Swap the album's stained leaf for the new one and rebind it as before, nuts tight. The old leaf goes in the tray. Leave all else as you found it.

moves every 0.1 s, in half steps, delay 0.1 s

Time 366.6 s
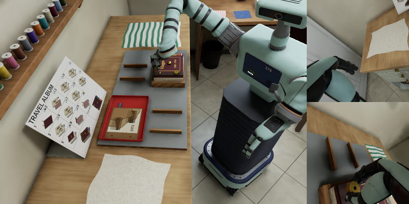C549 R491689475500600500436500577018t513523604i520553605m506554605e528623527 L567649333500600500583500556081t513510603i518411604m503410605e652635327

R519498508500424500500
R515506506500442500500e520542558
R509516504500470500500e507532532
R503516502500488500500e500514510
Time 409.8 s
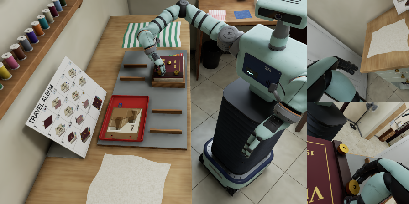C549 R494697476500600499561499420035t512515604i520563605m506563605e529645543 L566649333500600500583500556081t513510603i518411604m503410605e652635327

hold
hold
R502498501
R500498500500498500500
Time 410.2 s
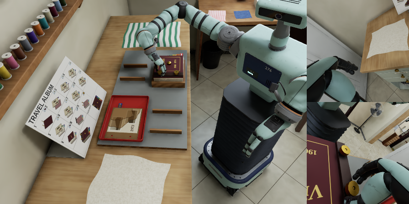C549 R494697476500600499561500421035t512515604i520563605m506563605e529645543 L567649333500600500583500556081t513510603i518411604m503410605e652635327

Rt500505500i500496500m500495500
hold
Rt500505500i500496500m500495500
Rt500504500i500496500m500495500
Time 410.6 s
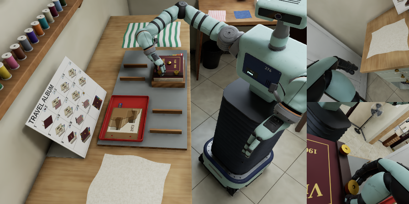C549 R494697476500600499562499421026t512520604i520559605m506559605e529645543 L567649333500600500583500556081t513510603i518411604m503410605e652635327

Rt500504500i500496500m500495500
Rt500499500i500496500m500495500
R503498500i500496500m500495500
Ri500501500m500497500
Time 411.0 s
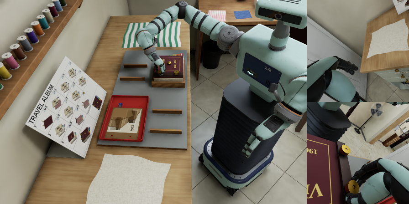C549 R494697476500600499562499421022t512520605i520555605m506553606e529645543 L567649333500600500583500556081t513510603i518411604m503410605e652635327

Rt501510498i499497499m500496498
Rt502518496i499494498m499494497
R502498501503514500500t501512497i499496499m499496498
R503496502503540500500t501513497i499495499m499495498
R504496501502556501500t502515496i499493498m500493497
